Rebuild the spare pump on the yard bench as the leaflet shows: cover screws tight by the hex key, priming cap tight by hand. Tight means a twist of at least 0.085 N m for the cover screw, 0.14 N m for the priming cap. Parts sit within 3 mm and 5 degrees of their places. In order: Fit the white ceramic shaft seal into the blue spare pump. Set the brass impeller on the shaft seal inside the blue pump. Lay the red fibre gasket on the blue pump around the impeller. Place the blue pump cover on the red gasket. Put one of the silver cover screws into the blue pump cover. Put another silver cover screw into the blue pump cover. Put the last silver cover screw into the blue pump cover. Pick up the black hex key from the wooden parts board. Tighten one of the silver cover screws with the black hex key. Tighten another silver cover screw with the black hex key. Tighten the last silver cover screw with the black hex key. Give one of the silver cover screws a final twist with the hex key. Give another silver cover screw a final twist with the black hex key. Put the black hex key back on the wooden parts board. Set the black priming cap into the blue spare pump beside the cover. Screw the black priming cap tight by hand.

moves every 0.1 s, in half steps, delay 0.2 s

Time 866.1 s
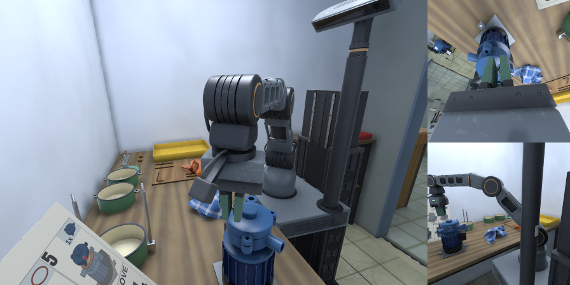C517 R510556319500600500403500526009e548518394

R512518497
hold
R500502500
hold
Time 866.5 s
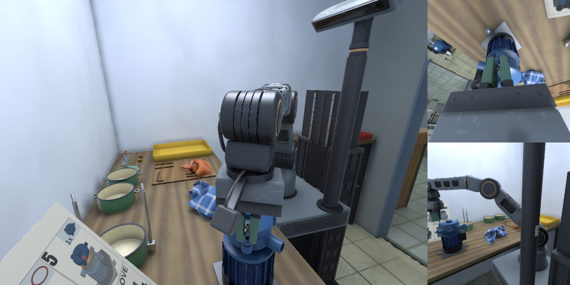C517 R514560317499600500403499524009e549518393

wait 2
R499504498
R499510498
R500514500
R498514501
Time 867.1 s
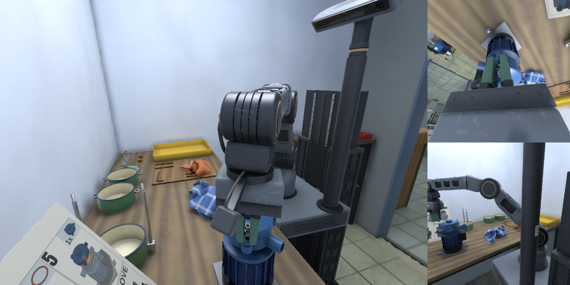C517 R513561316499600500403499524009e549518393

R498514501
R500514500
R500508500
hold
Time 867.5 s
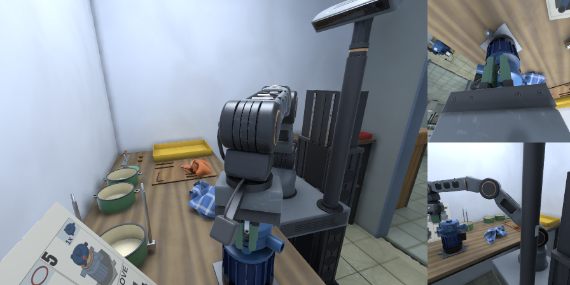C517 R513564316500600500403500524009e549518393

hold
R500502500502498499507
hold
R500502500500500500500
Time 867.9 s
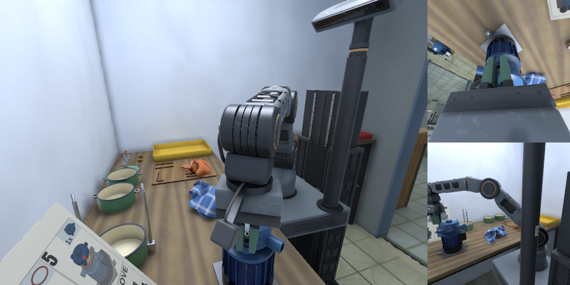C517 R513565316499600500403500524009e549518393

hold
hold
hold
R499486503
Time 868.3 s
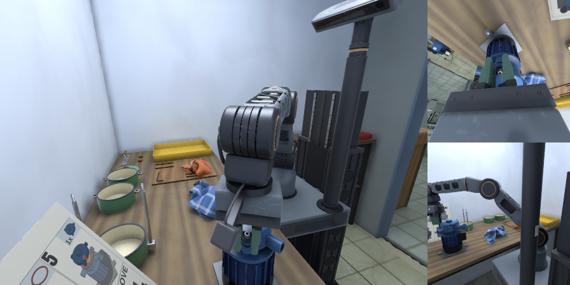C517 R513565316500600500403500523016e549518393

R497464507
R495450526499496498500
R490452557499494498500
R486460585500494500508
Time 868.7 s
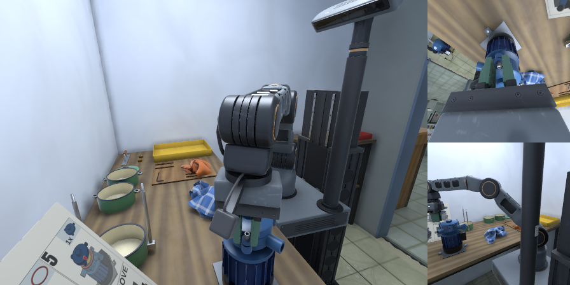C517 R513559319500600500403500522016e549516395

R483472601500494500500
R482484606500492500500
R480494607500492500500
R479500610503492501500
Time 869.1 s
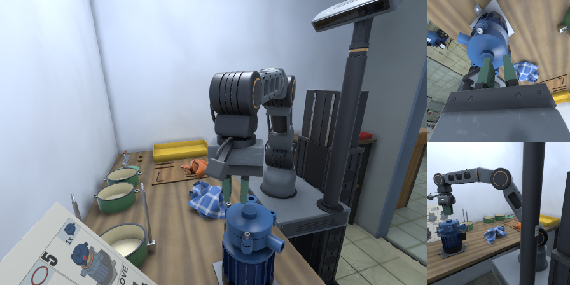C517 R510553339500600499402500517024e553505411

R481502609503492501500
R482506611502494499500
R482510611500494500500
R481512609500492500500
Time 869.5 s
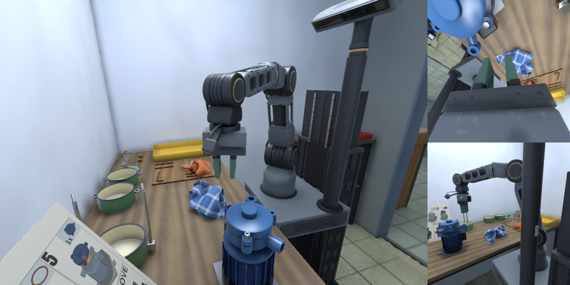C517 R506553363500600500401500512024e559499427

R481514609502492499500
R480518607503492501500
R480520607501492502500
R481520609502494499500
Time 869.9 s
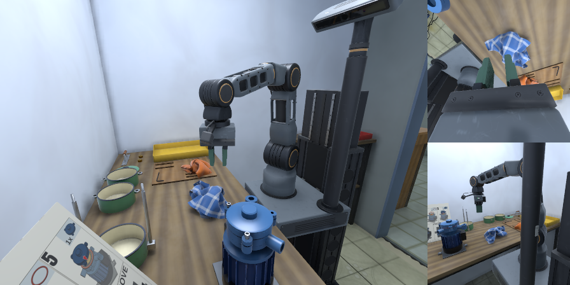C517 R502557386500600499400500506024e567497439

R480522607502494499500
R480526607503492501500
R482528606501492502500
R482532606500492500500
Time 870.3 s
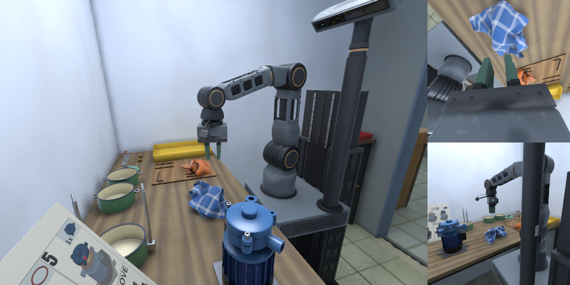C517 R499562409500600500400500501024e574496443

R481534605500492500500
R481536605503494501500
R483540604503494501500
R482544602503492501500
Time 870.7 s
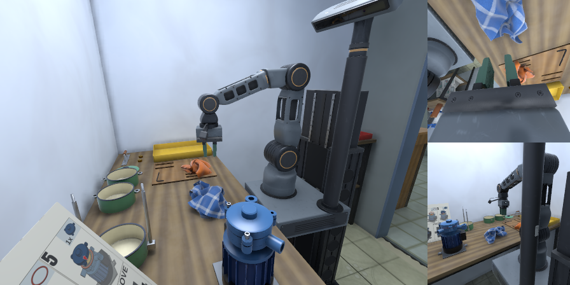C517 R495569431500600499400500496024e576497443

R482548602503492501500
R484554598502492499500
R484562594500492500500
R484568582501494502500
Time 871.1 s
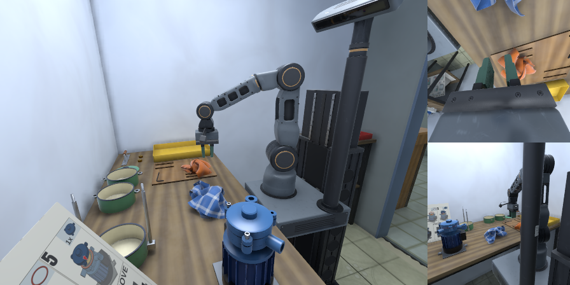C517 R492579452501600499401501490024e569496442

R488574570503494501500
R492572549503494501500
R494566529501494502500
R497546514
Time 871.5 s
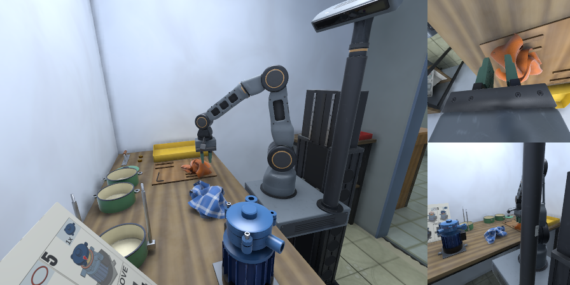C517 R490594467500600500401500485024e557498446

R498522504
hold
hold
hold
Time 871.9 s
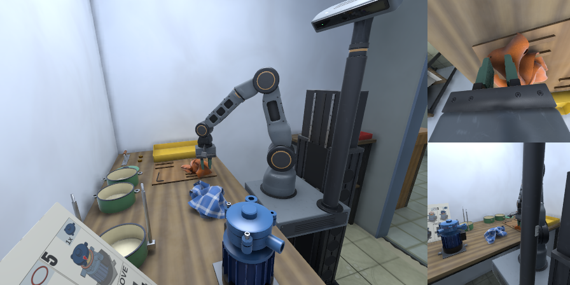C517 R490600469500600500401500484024e553499448

hold
R503506501500486500500
R505514501500472500500
R505518501500474500500
R503518501500484500500
R501512502
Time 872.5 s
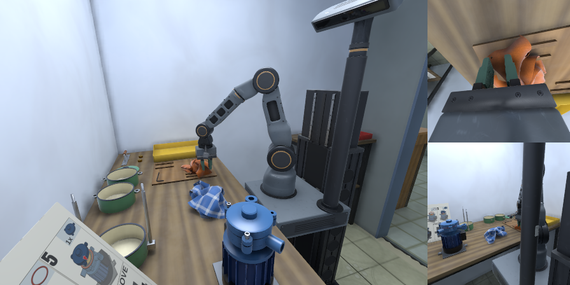C517 R490602469500600500404500471024e552499448

R501504502500498500500
R500500500
R500500500500500500495
hold
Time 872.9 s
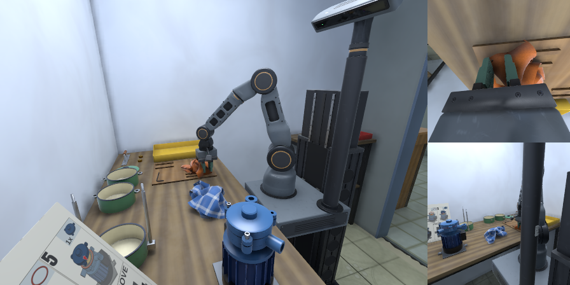C517 R491604469500600500406500467024e551499449

R500500500500500500495
hold
hold
R500500500500500500495
hold
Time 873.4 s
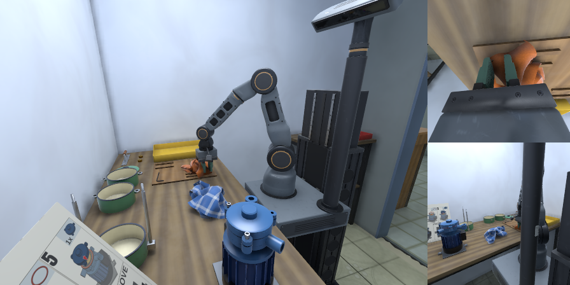C517 R491604469500600500406500467019e551499449

R500500500500500500495
hold
R500500500500500500497
hold
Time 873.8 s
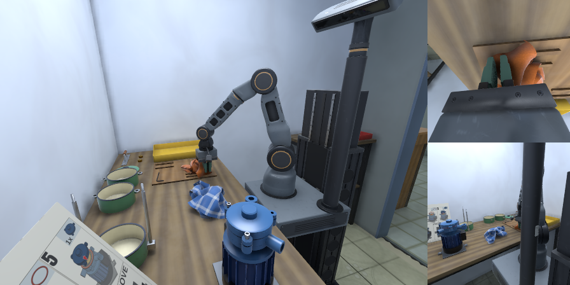C517 R491604469500600500406500467010e551499449

hold
R500496500
R500480500
R499464498
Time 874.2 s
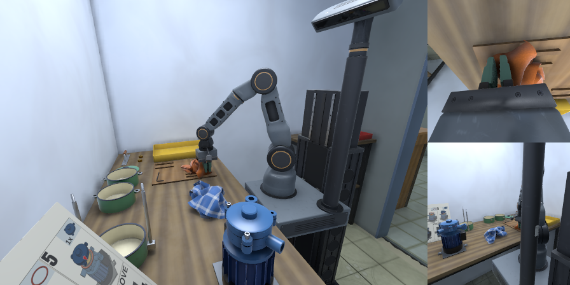C517 R491604469500600500406500467009e551499449

R493458492500496500500
R486456480500490500500
R484448461500482500500
R486438441500476500500
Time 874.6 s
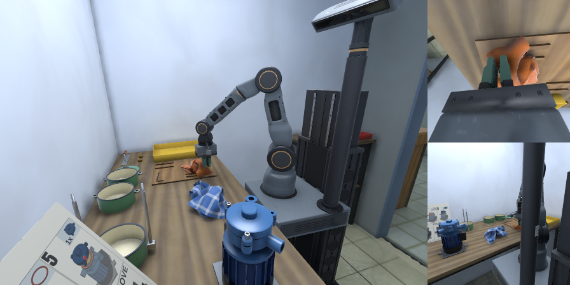C517 R489596467500600500407500463009e556498447

R493438422499472498500
R499442412499470498500
R506446405500470500500
R513450404500470500500
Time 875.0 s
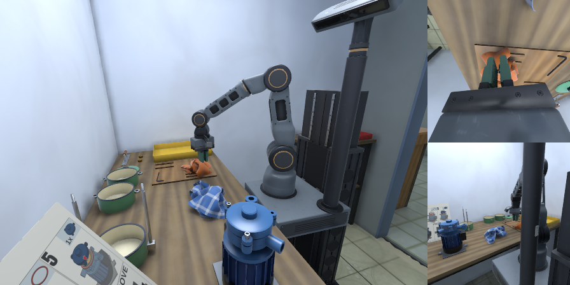C517 R487583452500600500416500446009e563497443

R518454401497470499500
R519458400497468499500
R522462401500470500500
R524464400500470500500
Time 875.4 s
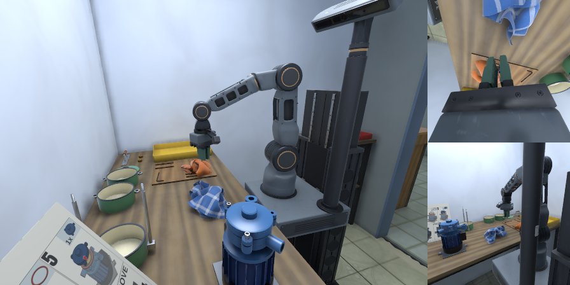C517 R491572431500600500430500428009e570496442

R528468399497470499500
R529470396497470499500
R530472398499470498500
R532474397499470498500
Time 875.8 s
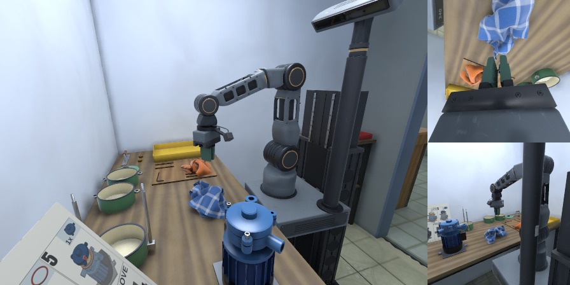C517 R496565409499600500448500415009e571496442

R535474398499470498500
R536476400499470498500
R537480399497470499500
R539482398497470499500
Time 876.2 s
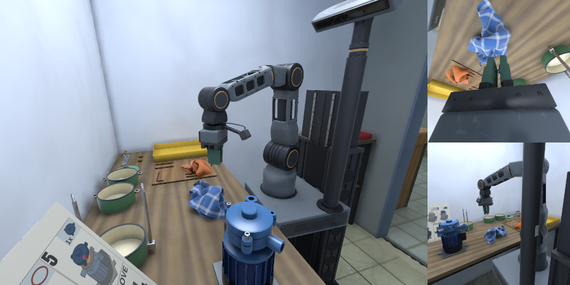C517 R503559387500600501468501405009e568497439

R542484398500468500500
R543486400500468500500
R546488401497470499500
R548492401499470498500
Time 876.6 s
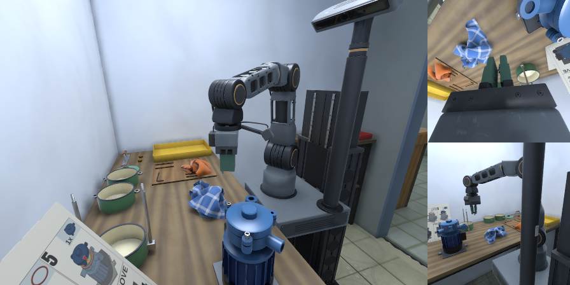C517 R512555366500600501491501400009e563498432

R555498404499470498500
R560504409499470498500
R562512424497472499500
R559522444498476501500
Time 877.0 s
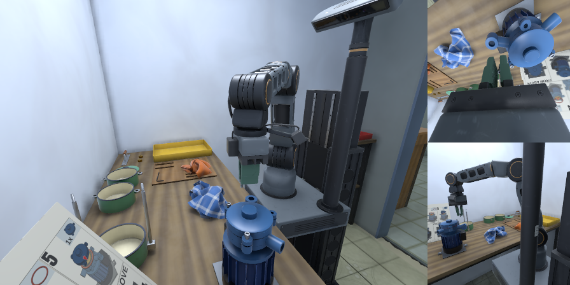C517 R523554346500600501513501401009e561500420

R550530470500482500500
R534532491499488498500
R514520501499494498500
R504506502
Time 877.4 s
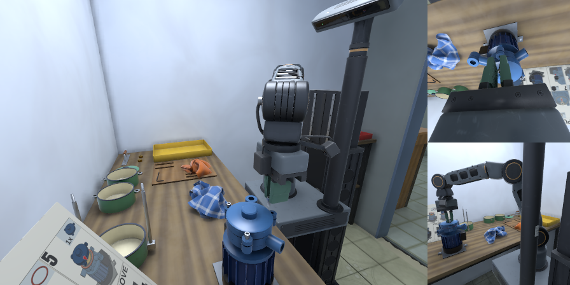C517 R534559338500600500527500404009e562501416

hold
hold
R500500500
hold
hold
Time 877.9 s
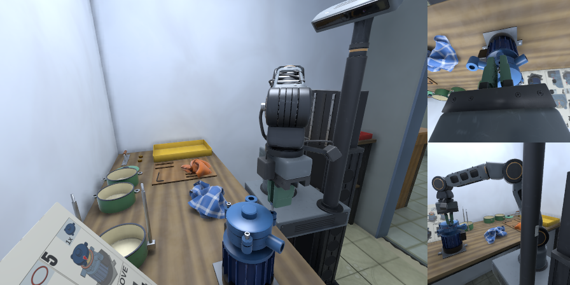C517 R534560338500600500528500404009e562501417

R500504500
R501510502
R501514502
R501514502
R500516500
R500514500
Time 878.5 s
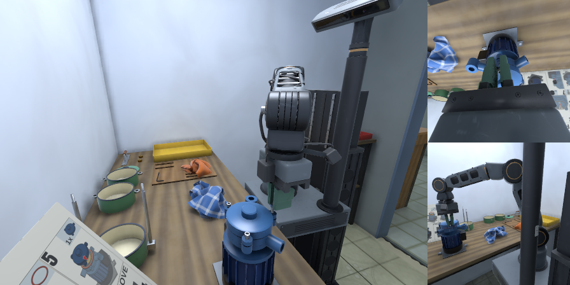C517 R534562338500600500528500404009e562501417

R500508500
hold
R500500500498498501500
hold
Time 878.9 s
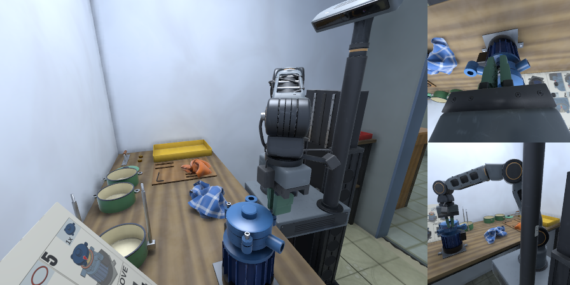C517 R534565338500600500528500404009e562501416

R500500500500500500500
hold
R500500500500500500507
hold
hold
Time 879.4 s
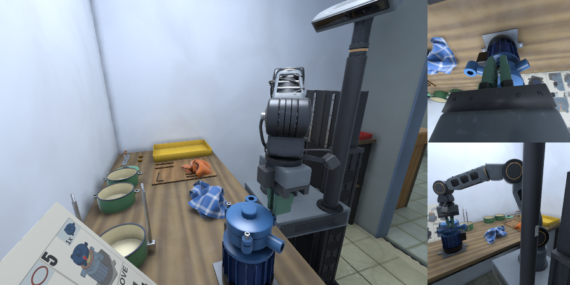C517 R534565338500600500528500404009e562501416

hold
R498498501
R492482507499504503500
R482466517499510505500
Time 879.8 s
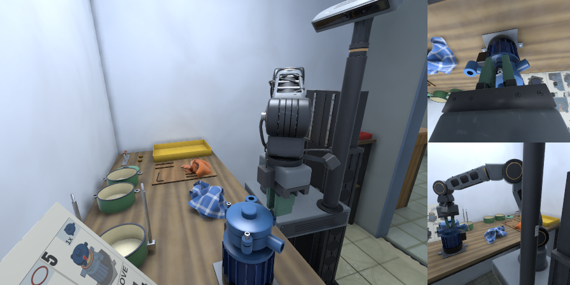C517 R534565338500600500528500404016e562501416

R464470540498518508500
R443484560499524510514
R430494574498528513500
R426500579499532514500
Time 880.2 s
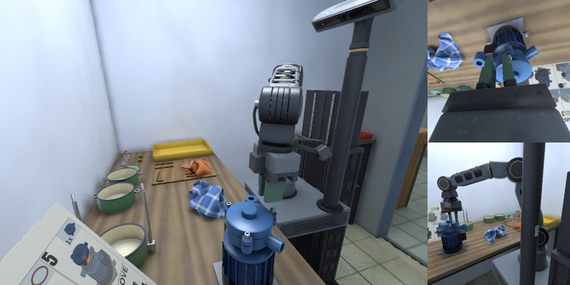C517 R527559346494600499517500401016e563499423

R427506581499532514500
R426510579500532516500
R425510582502532515500
R425512582504530514500
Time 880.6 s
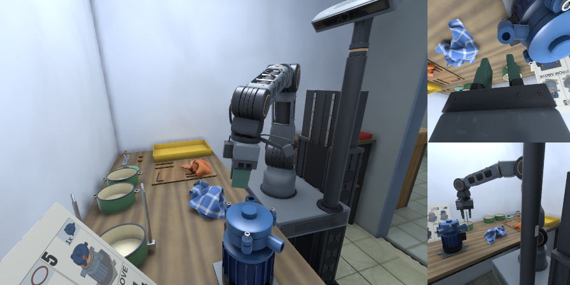C517 R511560363484599501493500400030e565497432

R425514582504530514500
R425516582505532516500
R427516581505532516500
R427516581506532515500
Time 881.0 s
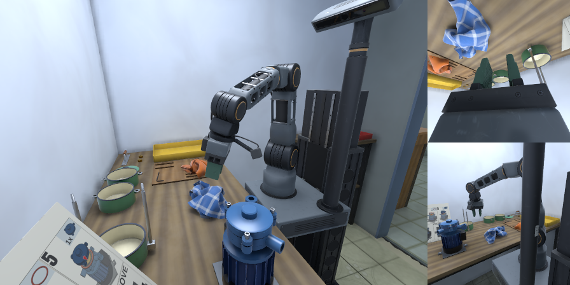C517 R496563381475596508470500405030e565497436

R428518582506532515500
R426520584508532514500
R427520581508532514500
R427522581510532513500
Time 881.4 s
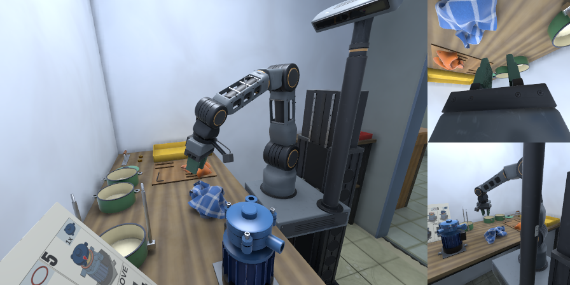C517 R480567399469593519449500414030e562497436

R430524581510532513500
R430526581510532513500
R430526581512532512500
R430526581513530511500
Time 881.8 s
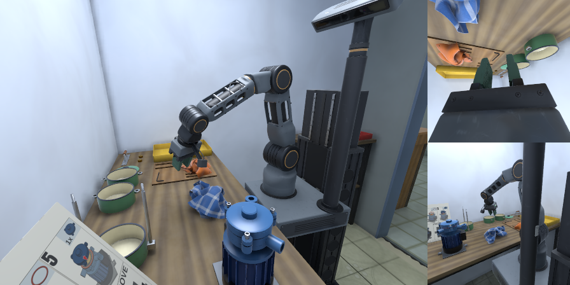C517 R465572416467589532430500429030e553499434

R430530581512532509500
R432532580512532509500
R432534580512532509500
R432536578514532508500
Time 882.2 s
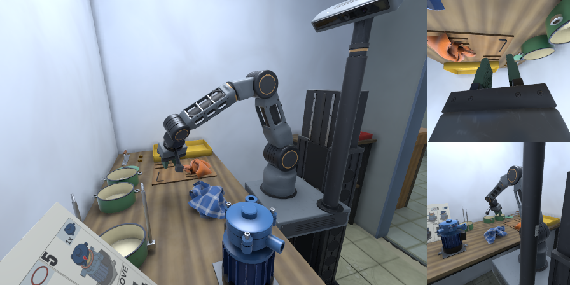C517 R451578434471583547415500447030e540504432

R436542576516530507500
R437548575516530507500
R445552568513530506500
R454554555512526504500
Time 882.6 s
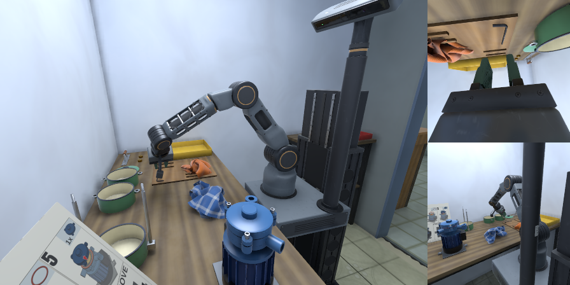C517 R437587451480576561405500469030e523514433

R470554536511520503500
R483548519508514502500
R494530506505508501500
hold
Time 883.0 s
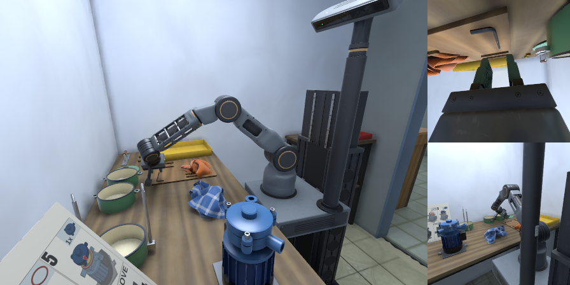C517 R431598459489572569401500484030e511525434

hold
hold
hold
R499514503
R500526504
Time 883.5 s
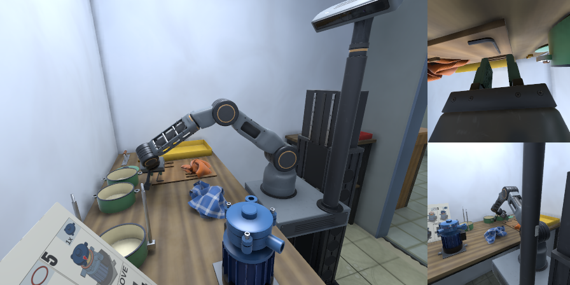C517 R430599460490571570401500485030e510526434

R502530503
R501524502
R500514500
hold
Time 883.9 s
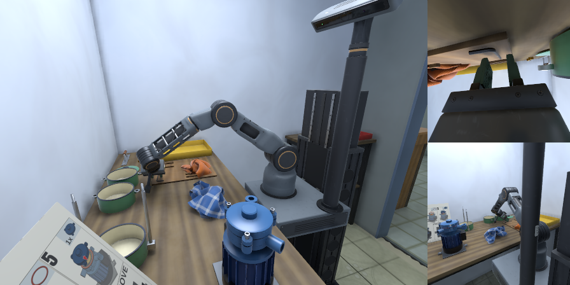C517 R431604460490571570401500485030e509528434

hold
R500504500500500500470
hold
hold
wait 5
